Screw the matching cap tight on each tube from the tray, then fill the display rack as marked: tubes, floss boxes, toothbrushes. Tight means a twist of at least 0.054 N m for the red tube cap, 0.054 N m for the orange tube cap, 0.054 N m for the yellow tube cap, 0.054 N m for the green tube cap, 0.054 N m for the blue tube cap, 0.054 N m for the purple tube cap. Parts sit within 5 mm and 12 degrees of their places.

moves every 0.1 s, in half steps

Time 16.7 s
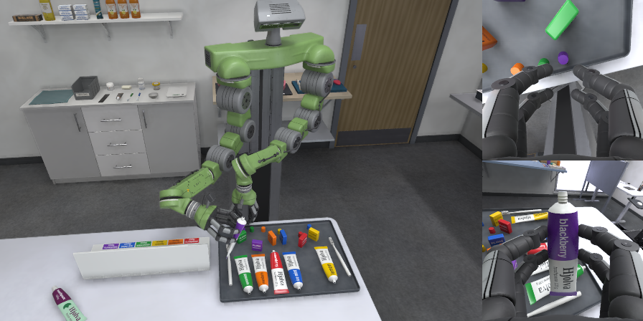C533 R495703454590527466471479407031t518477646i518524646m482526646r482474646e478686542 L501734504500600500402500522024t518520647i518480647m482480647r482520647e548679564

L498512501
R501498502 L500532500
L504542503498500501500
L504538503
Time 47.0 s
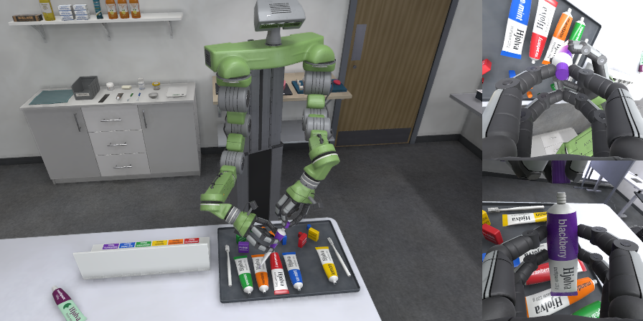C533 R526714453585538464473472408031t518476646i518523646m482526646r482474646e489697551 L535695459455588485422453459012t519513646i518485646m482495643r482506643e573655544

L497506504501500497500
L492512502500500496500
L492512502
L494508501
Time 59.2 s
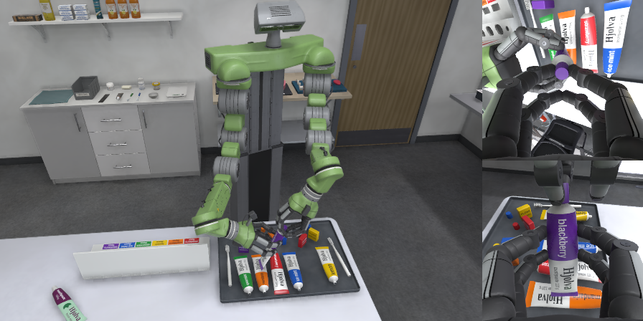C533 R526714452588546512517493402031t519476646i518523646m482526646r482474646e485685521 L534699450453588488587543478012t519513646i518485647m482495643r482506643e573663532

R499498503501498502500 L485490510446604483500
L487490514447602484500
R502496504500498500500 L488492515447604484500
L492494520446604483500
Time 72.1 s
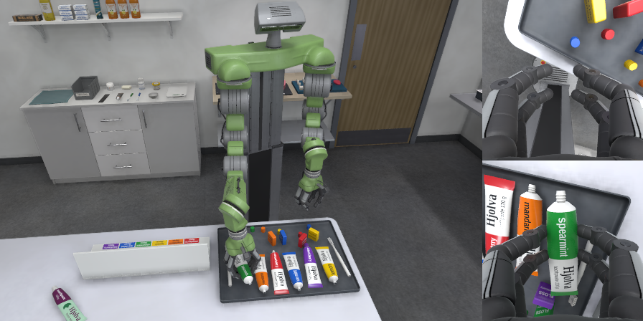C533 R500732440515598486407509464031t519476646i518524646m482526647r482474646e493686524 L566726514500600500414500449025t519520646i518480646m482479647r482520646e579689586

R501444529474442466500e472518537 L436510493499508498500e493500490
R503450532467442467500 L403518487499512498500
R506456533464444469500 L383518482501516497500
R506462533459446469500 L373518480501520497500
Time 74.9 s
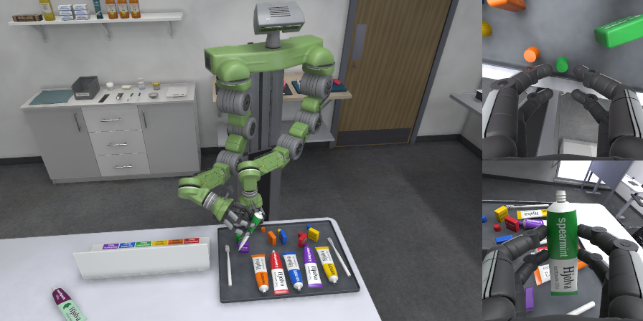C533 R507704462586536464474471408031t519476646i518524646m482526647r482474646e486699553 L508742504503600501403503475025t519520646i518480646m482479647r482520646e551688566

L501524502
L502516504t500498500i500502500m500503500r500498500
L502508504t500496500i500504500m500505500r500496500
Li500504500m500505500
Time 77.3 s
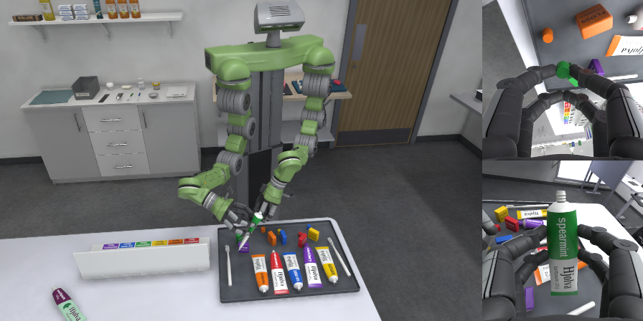C533 R507704462586536464474471408031t519476646i518524646m482526647r482474646e486700553 L517724495457589485515491402012t519514646i518486646m482496643r482506643e569691573

L527476477548398523500
L527476475550398519500
L527476475551396516500
L524476476551396516500
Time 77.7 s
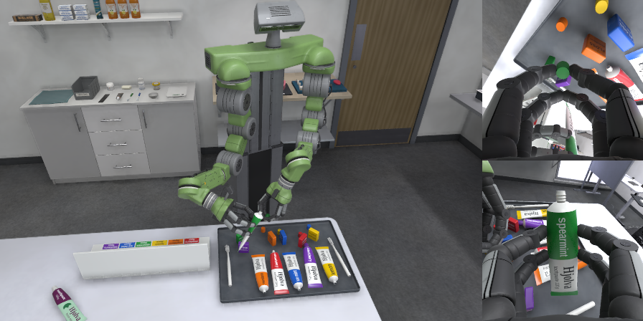C533 R507704462586536464474471408031t519476646i518524646m482526647r482474646e486700553 L522719489456589485577528443012t519514646i518486646m482496643r482506643e571685570

L525478478551396516500
L525478478552396518500
L527476477550396519500
L527478477549396517500
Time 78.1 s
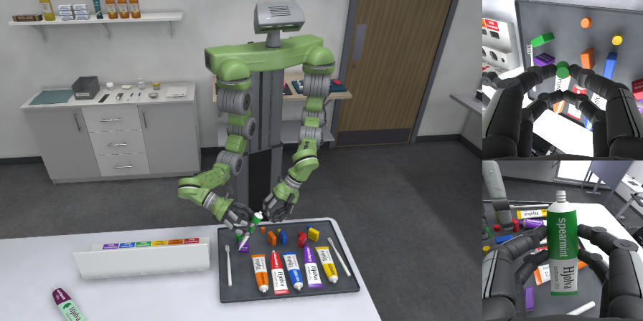C533 R507704462586536464474471408031t519476646i518524646m482526647r482474646e486700553 L528715484456589485585546525012t519514646i518486646m482496643r482506643e572677567

L525478478551396516500
L525478478552396518500
L525478478552396518500
L525478478551396516500
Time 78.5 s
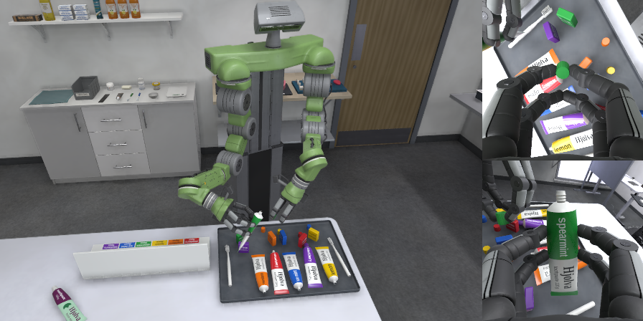C533 R507704462586536464474471408031t519476646i518524646m482526647r482474646e486700553 L533710478456589486532530590012t519514646i518486646m482496643r482506643e574669563

L525476478551396516500e507468478
L527474477549396517500e508480476
L527474477549394517500e508488476
L527476477552394518500e510488475
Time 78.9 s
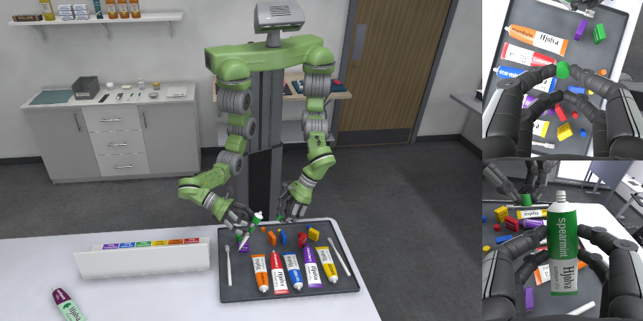C533 R507705462586536464474471408031t519476646i518524646m482526647r482474646e486699553 L538705473456589485456493590012t519514646i518486646m482496643r482506643e575664558

R505498502 L527474477552396518500e510486472
R532506492498498496500e499500498 L526470476549396517500e509486469
R563516483498498492500e511514499 L529468474551396516500
R594526477 L529464474552396518500
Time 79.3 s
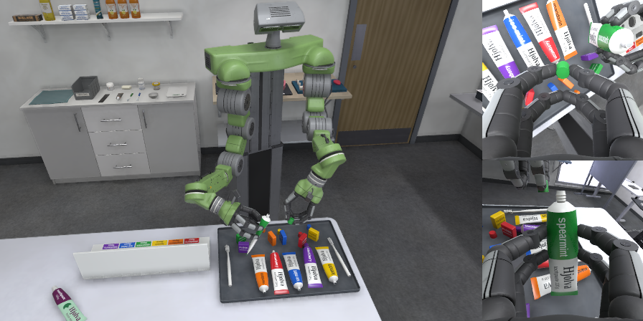C533 R516707459588533465474472408031t519476646i518524646m482526647r482474646e487701553 L544699467456588486412460526012t519514646i518486646m482496643r482506643e577660552

R612530472498500496500 L529462474549398517500
R611526475499500503500i500484494m500480493r500517495 L524458476543410514500
R595522480500502509500 L519464484535428511500
R556512491 L507482492522452507500
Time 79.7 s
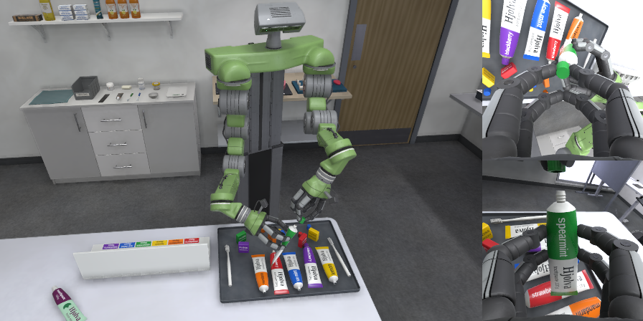C533 R538713454586536465475471408031t519476646i518523646m482526646r482474646e491703552 L548692461456589485421454460012t519514646i518486646m482496643r482506643e579649547

R519502502499502503500 L496502497511474503500
L491512500
L491514500
L496510502500500500500
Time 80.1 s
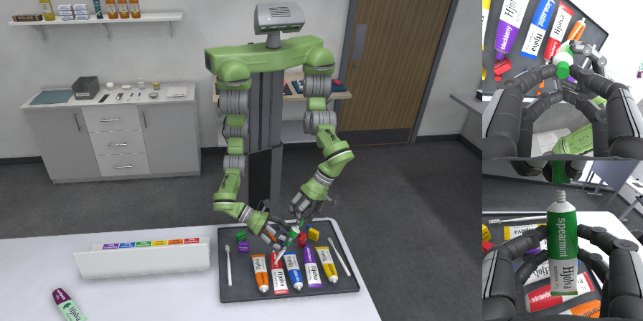C533 R538713454586536464474471408031t519476646i518523646m482526646r482474646e491703552 L546695460456589485424455453012t519514646i518486646m482496643r482506643e579650547

hold
hold
hold
Re501498497 L496502505e498510496
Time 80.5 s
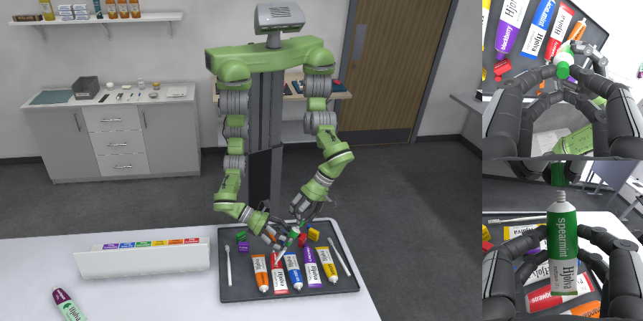C533 R538713454586536464474471408031t519476646i518523646m482526646r482474646e491703552 L547695460456589485424455453012t519514646i518486646m482496643r482506643e579650547

L492506502499500498500e496516497
Re501502497 L492508502e495518496
Re501498497 L495506503e498514496
Re501494497 L496504502e498512496
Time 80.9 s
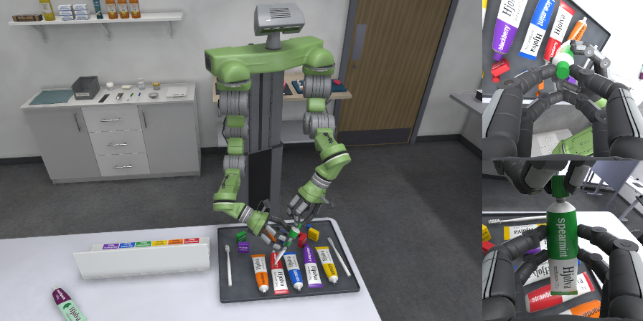C533 R538713454586536464474471408031t519476646i518523646m482526646r482474646e491703552 L545697460457589485424455453012t519514646i518486646m482496643r482506643e578654546

Re499494498 L499502503498502501500e500514496
Re499494498 L503504505492516497500e501522497
R501498502501498502500 L505504506483534493500
R501496502503496501500 L508506507472554490500
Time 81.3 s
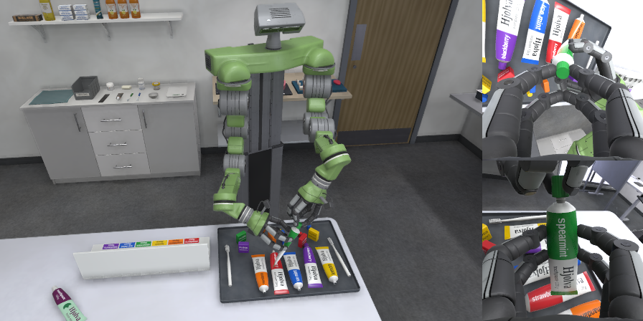C533 R538713454586537465475471407031t519476646i518523645m482526646r482474646e491702552 L546697461457589484416455471012t519514646i518486646m482496643r482506643e578657546

R501496502503494501500 L512506505462570488500
R503496501503494501500 L515508503457586486500
R503496501504492503500 L516508501453594484500
R501496502504492503500 L514508497451598483500
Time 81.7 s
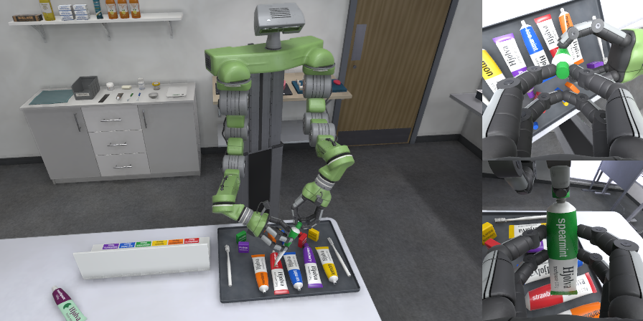C533 R538713454587539471480474406031t519476646i518523645m482525646r482474646e491701549 L549699460456588483415466541012t519513646i518486646m482496643r482506643e579663546

R501496502503492501500 L515506494451598483500
R501498502503492501500 L513504491451598483500
R501496502504492503500 L511502490450598481500
R501496502504492503500 L507502487450598481500
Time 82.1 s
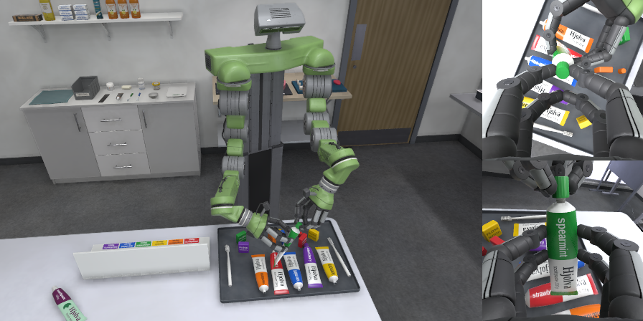C533 R538713453588541477486476404031t519476646i518523645m482525646r482474646e490700545 L551700458455588482465501594012t519514646i518486646m482496643r482506643e581666544

R501496502504492500500 L504498487451598483500
R501498502504494500500 L502498486449600484500
R501498502504494503500 L500496487449598484500
R501496502504492503500 L496494488450598481500
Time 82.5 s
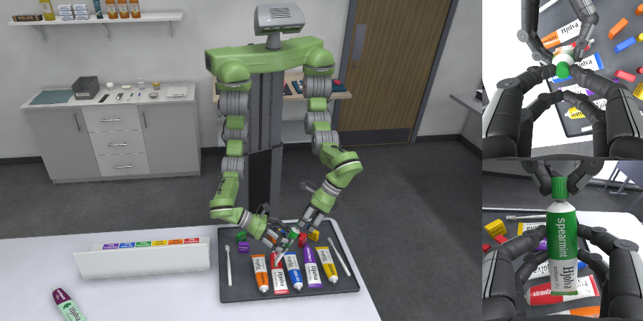C533 R538713453589542483491479403031t519476646i518523645m482525646r482474646e490698541 L551699454453587483537536586012t519514646i518486646m482496643r482506643e581667539

R502496504503492501500 L493492490450598481500
R501496502503492501500 L489492492450598481500
R501498502505492502500 L488492495449598484500
R501496502504492503500 L486490498449598484500
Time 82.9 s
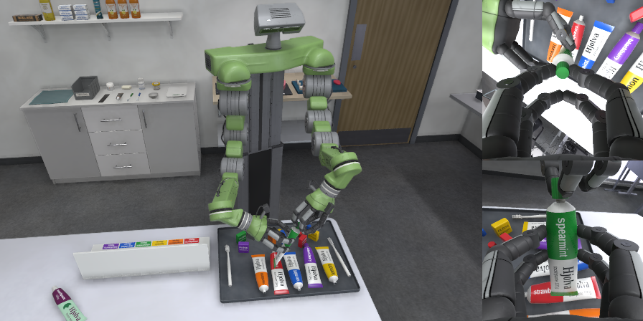C533 R538713453590543490497482402031t519476646i518523645m482525646r482474646e490697537 L549698452453587485584549522012t519514646i518486646m482496643r482506643e580666535

R501498502503492501500 L485490501448598482500
R501496502503492501500 L485490506448598482500
R502498504505494502500 L484492508451598483500
R502496504505494502500 L486492512451598483500
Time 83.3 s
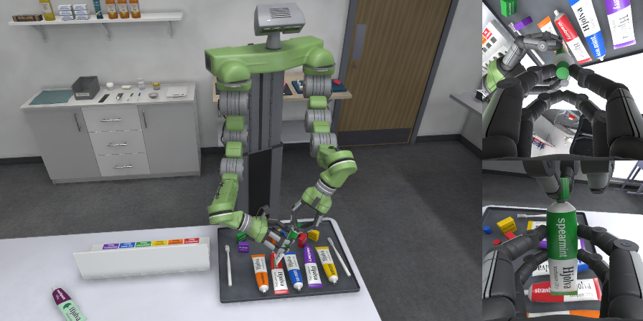C533 R538713453590544496502485401031t519476646i518523645m482525646r482474646e489695533 L545696452454588486577531444012t519514646i518486646m482496643r482506643e578667534

R501496502503492501500 L488494515449598484500
R501498502503492501500e499498476 L491496518448598482500e496506502
R501498502503492501500 L492498520450598481500
R501498502504492503500 L495500521451598483500
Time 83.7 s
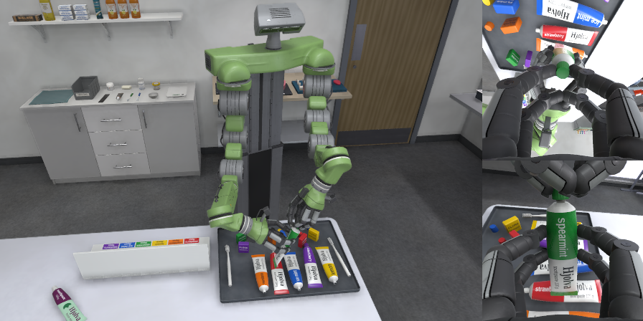C533 R538713453589545502509487401031t519476646i518523645m482525646r482474646e489694529 L543696455456589486519494402012t519514646i518486646m482496643r482506643e577669535

R501496502504492503500 L499500521449598484500
R501498502504492503500i501485496r501518495 L504502521451598483500
R504498503503494501500 L506504520451596483500
R504498503503494501500 L506504517456586484500
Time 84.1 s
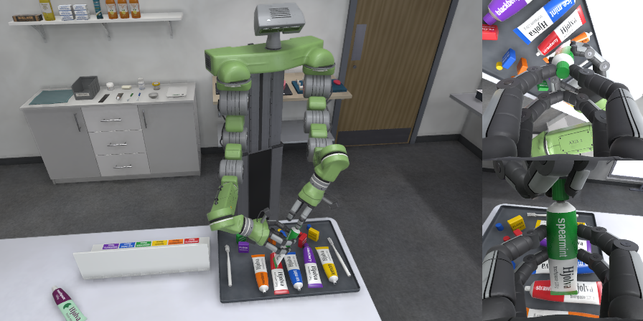C533 R538713453589546508514490401031t519476646i518523646m482525646r482474646e489692526 L544697459457589485450462422012t519514646i518486646m482496643r482506643e576674537

R502498504503494501500 L507504514464572487500
R501496502503496501500 L507502510473554491500
L506502508481536494500
L503500505491520496500
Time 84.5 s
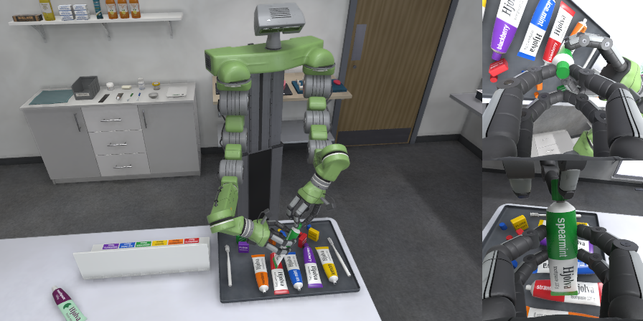C533 R538713453588546511516492402031t519476646i518523646m482525646r482474646e489690523 L545698460457589484424455453012t519514646i518486646m482496643r482506643e577678538

L500498504497506499500
hold
hold
Lt499487494i501520492m500512494r500488494
L500498504500498500500t500495498i500507498m500504498r500496498
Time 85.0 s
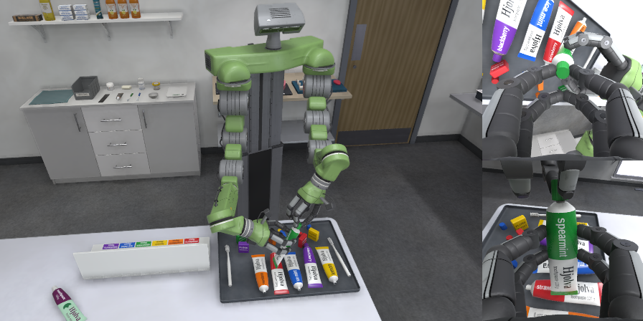C533 R538713453588546511516492402031t519476646i518523646m482525646r482474646e489690523 L545697460457589484424455453012t519514646i518486646m482496643r482507643e577678538

L500498504503496501500t500501500i500499500m500499500r500501500
L500498504504494503500t500501500i500499500m500499500r500501500
L499498503508484503500t500502500i500499500m500498500r500502500
L497496499516470505500t500502500i500498500m500498500r500502500
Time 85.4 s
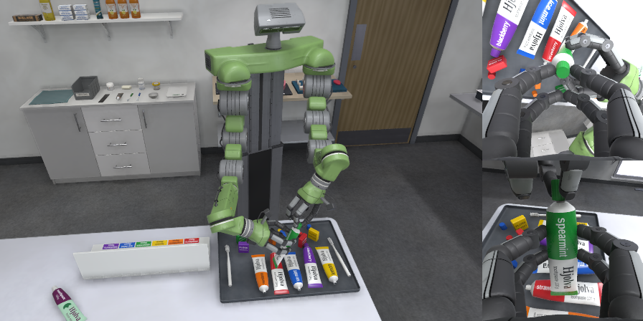C533 R538713453588546511516492402031t519476646i518523646m482525646r482474646e489690523 L545697460457589485429456444016t519516646i518484647m482493643r482509643e577677538

L495494496525450510500t500505500i500495500m500493501r500506501
L495494494536430513500t500505500i500494500m500489502r500508502
L495492491544414516500t500503500i500496500m500489502r500509502
L496492488547404516500i500499500m500492502r500507502
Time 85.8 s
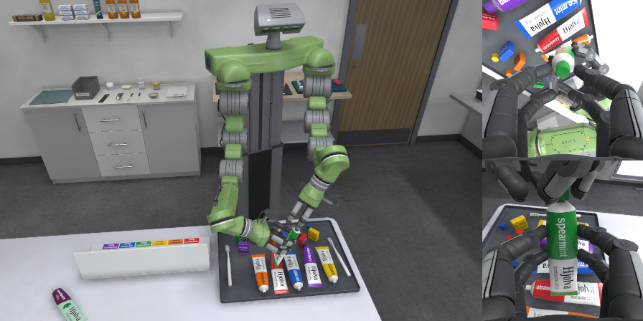C533 R538713453588546511516492402031t519476646i518523646m482525646r482474646e489690523 L543696457456589486475473407026t519521646i518478647m482483645r482517645e576673537

L500494487549402517500m500495501
L504496487549402517500m500497501r500503501
L509496486549400517500m500498501
L510498488549400517500
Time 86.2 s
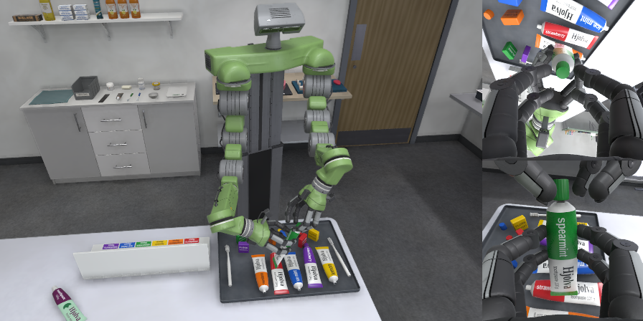C533 R538713453588546511516492402031t519476646i518523646m482525646r482474646e489690523 L544696454455588486547510412026t519521646i518479647m482480646r482520646e577667535

L512502492550402519500
L514504493550402519500
L516504496549400517500e510492497
L518504500549400517500
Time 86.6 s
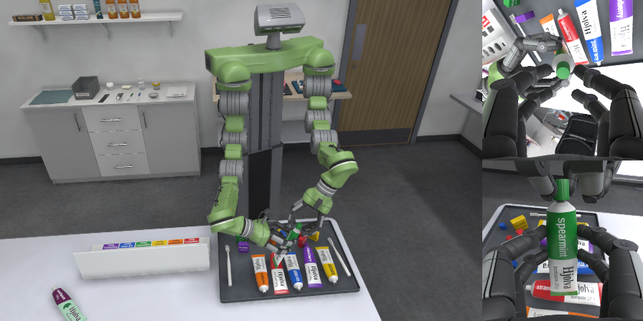C533 R538713453588546511516492402031t519476646i518523646m482525646r482474646e489690523 L547697452454587486587542475026t519521646i518479647m482479647r482521646e579664535

L518506504549400517500
L514506506549402517500
L514506511550402519500
L514506513550402519500
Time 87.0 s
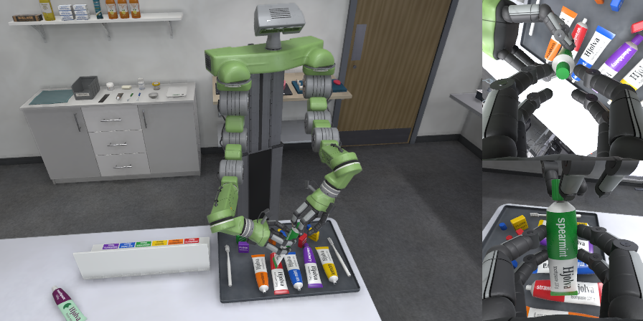C533 R538713453588546511516492402031t519476646i518523646m482525646r482474646e489690523 L550699452453587484570547554026t519521646i518479647m482479647r482521646e581663537

L511506517550402519500
L509504518549402517500
L506504520551400516500e502498517
L502502521552400518500
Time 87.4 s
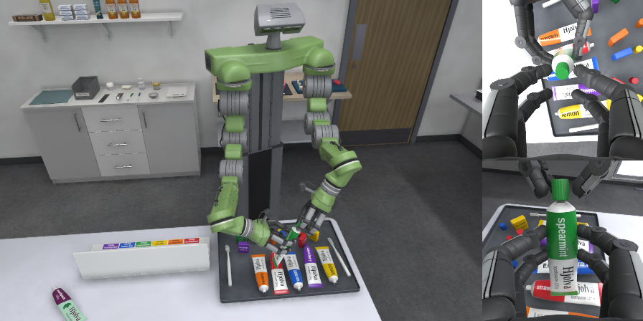C533 R538713453588546511516492402031t519476646i518523646m482525646r482474646e489690523 L551700455454587482506522597026t519521646i518479647m482479647r482521646e581662542

L499502521550402519500
L497500520549402517500
L492496520549402517500e496492513
L491494518550402519500e495502507
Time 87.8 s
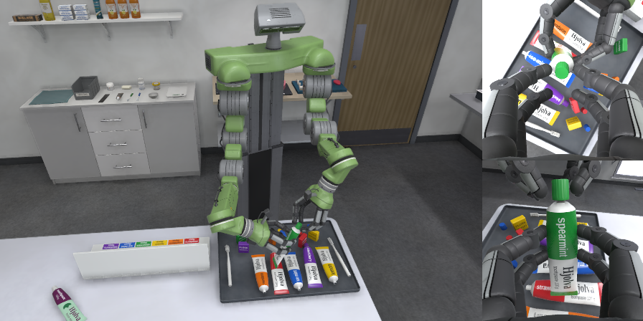C533 R538713453588546511516492402031t519476646i518523646m482525646r482474646e489690523 L550700459456588482438484577026t519521646i518479647m482479647r482521646e580660546

L488494515550402519500e495500503
L486492512552402518500e493496499
L486492507551400516500e491496496
L487492505549402517500e491492491
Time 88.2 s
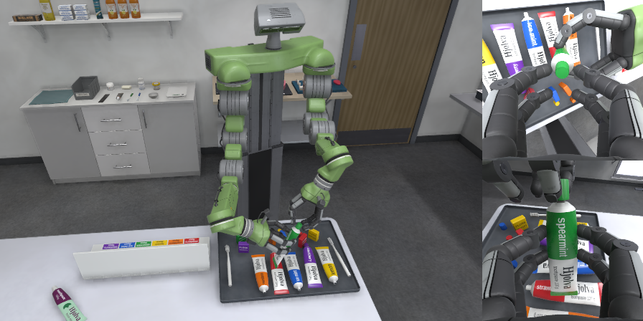C533 R538713453588546511516492402031t519476646i518523646m482525646r482474646e489690523 L547699460457589483410457505026t519521646i518479647m482479647r482521646e579660547

L487490502544412516500e493488490
L489490501537426515500t500498500i500503500m500503500r500498500e494490488
L492494502528446510500t500492500i500505500m500505500r500496500
L496496502519464506500t500496500m500505500
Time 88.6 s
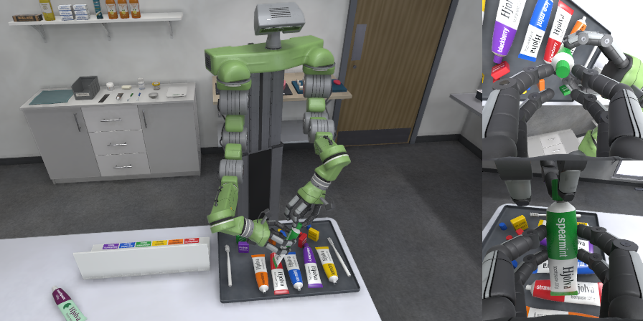C533 R538713453588546511516492402031t519476646i518523646m482525646r482474646e489690523 L545698460457589485424455453019t519516646i518482647m482482647r482518646e578658546

Re500500496 L498496501508482503500t500496500i500505500m500505500r500496500e498482496
Lt500496500i500505500m500505500r500496500
Li500501500m500505500r500496500
Lt500501500m500503500r500496500
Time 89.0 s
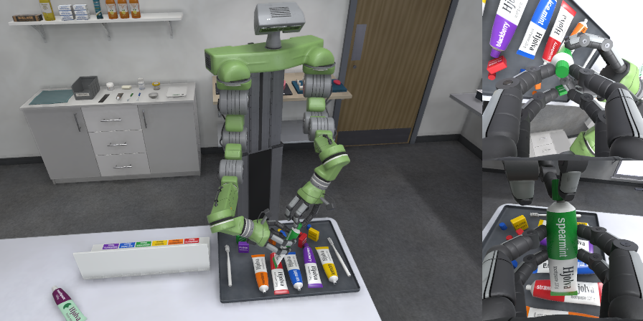C533 R538713453588546511516492402031t519476646i518523646m482525646r482474646e489690523 L545697460457589485427456448015t519514647i518483647m482487647r482514646e577656546

L502498504498502501500t500494497i500511496m500509496r500492497
L505500504492516497500t500488494i500522490m500517491r500484492
L507502505481536494500t500482491i500528486m500523487r500478488e502518499
L511504508470558490500i500526487m500517491r500483491
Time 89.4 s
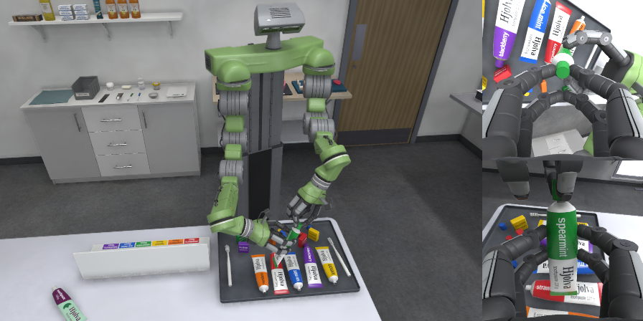C533 R538713453588546511516492402031t519476646i518523646m482525646r482474646e489691523 L545698460457589484418454466012t519514646i518486646m482496642r482507643e578658546

L513504507461576486500t500482492
L515502503453590484500
R500500504t499511497i501485495m501481494r501519495 L517506502450600481500
L517506498448604482500
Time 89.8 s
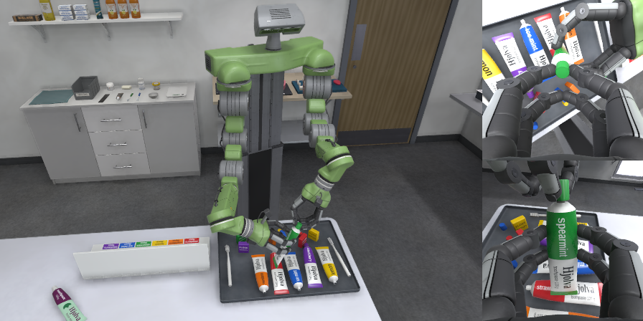C533 R538713453588546511516492402031t518476646i518523646m482525646r482474646e489691523 L548700460457589483415466541012t519513646i518486646m482496643r482507643e579663546

L515504494446604483500
L513502491446604483500
L511500487445604481500
L508498485445604481500
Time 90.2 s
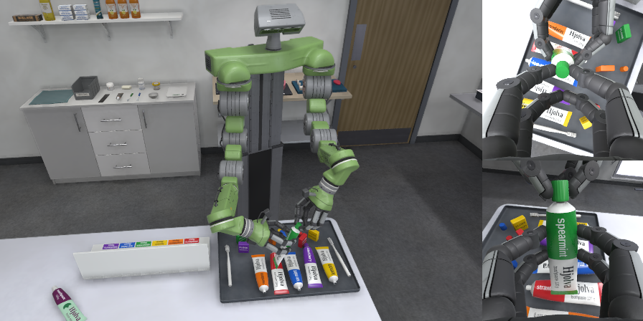C533 R538713453588546511516492402031t518476646i518523646m482525646r482474647e489691523 L551701457455588482469503595012t519513646i518486646m482496643r482507643e581667543

L504496487446604483500
L502494486448604482500
L497492486445604481500
L494490488445604481500
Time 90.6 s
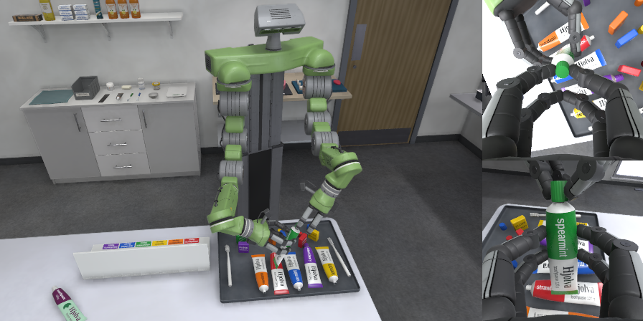C533 R538713453588546511516492402031t518476647i518523646m482525646r482474647e489691523 L551700453454587483545539580012t519513646i518486646m482496643r482507643e581668539

L491490491445604481500
L488488495446604483500
L487488497448604482500
L485488501445604481500
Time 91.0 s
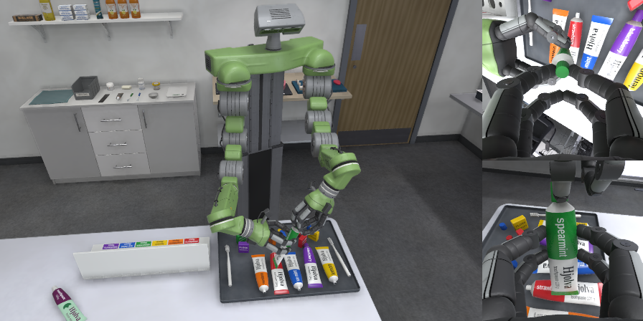C533 R538713453588546511516491402031t518476647i518523646m482525646r482474647e489691523 L548698451453587485587548508012t519513646i518486646m482496643r482507643e580667535

L484490504445606481500
L485490510447606480500
L487490514448604482500
L488492515448604482500
